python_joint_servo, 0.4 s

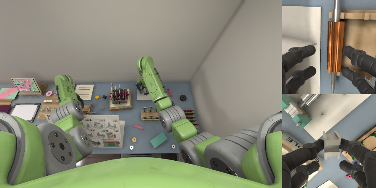R joints -22 9 37 56 133 132 -77, 513 -21 172, -5 0 -100, -64 -77 3, 15, tips 19 -12 146, 18 19 149, -18 24 146, -18 -23 146. L joints 33 15 38 24 129 117 -71, 398 465 79, -37 0 -93, 93 0 -37, 40, tips 18 28 147, 18 -28 147, -18 -28 146, -18 28 147. Torso joints 847. Base. Head 0 62. Camera 97 3 895, 47 0 -88, 0 -100 0
right.servo_j([-0.375, 0.149, 0.648, 0.985, 2.322, 2.299, -1.336])
right.gripper.move(0.015)
right.move_thumb(0.019, -0.012, 0.146)
right.move_index(0.018, 0.019, 0.149)
right.move_middle(-0.018, 0.024, 0.146)
right.move_ring(-0.018, -0.023, 0.146)
left.servo_j([0.576, 0.269, 0.656, 0.414, 2.253, 2.044, -1.243])
left.gripper.move(0.040)
left.move_thumb(0.018, 0.028, 0.147)
left.move_index(0.018, -0.028, 0.147)
left.move_middle(-0.018, -0.028, 0.146)
left.move_ring(-0.018, 0.028, 0.147)
torso.move(0.847)
base.move(0.000, 0.000, 0.000)
head.move(0.000, 1.081)

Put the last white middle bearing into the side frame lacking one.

right.servo_j([-0.180, 0.283, 0.623, 0.784, 2.368, 2.139, -1.992])
right.gripper.move(0.000)
right.move_thumb(0.019, 0.001, 0.140)
right.move_index(0.018, -0.001, 0.142)
left.servo_j([0.577, 0.260, 0.664, 0.417, 2.251, 2.047, -1.247])
left.move_thumb(0.018, 0.027, 0.147)
left.move_ring(-0.018, 0.029, 0.147)
